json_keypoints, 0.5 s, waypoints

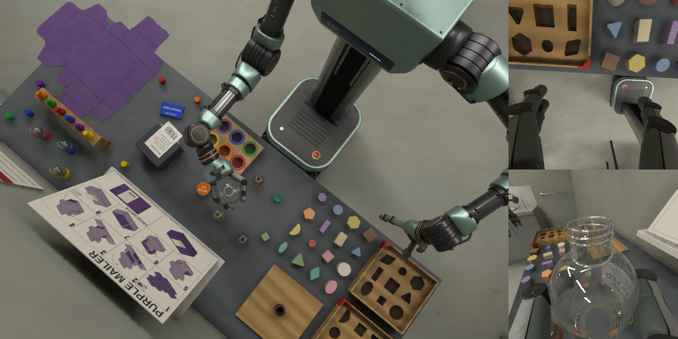R 640 10 205, 33 88 -34, 94 -35 0, 22, tips 0 -22 143, 12 15 144, -12 20 145. L 383 477 151, 0 -1 -100, 0 -100 1, 126, tips 0 75 145, 12 -74 147, -12 -74 147. Base. Camera 675 104 1303, -13 -10 -99, -62 78 0
{"right": {"points": [600.6, -95.7, 245.6, 619.9, 17.5, 204.9, 659.5, 2.8, 204.8], "thumb": [0.0, -21.8, 143.3], "index": [11.5, 15.0, 144.3], "middle": [-11.5, 20.2, 144.7]}, "left": {"points": [383.6, 478.0, 271.3, 383.3, 404.0, 151.9, 383.3, 550.1, 150.7], "thumb": [0.0, 75.1, 145.4], "index": [11.5, -74.1, 146.5], "middle": [-11.5, -74.1, 146.5]}, "base": [0.0, 0.0, 0.000]}

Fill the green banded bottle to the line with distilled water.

{"right": {"points": [601.3, -103.7, 245.4, 627.3, 7.2, 205.2, 653.2, -2.3, 205.0], "thumb": [0.0, -6.4, 138.5], "index": [11.5, 5.2, 141.0], "middle": [-11.5, 9.1, 141.2]}, "left": {"points": [384.6, 469.9, 274.4, 384.3, 396.7, 154.5, 384.3, 542.8, 154.4]}, "base": [16.3, -97.5, 0.001]}
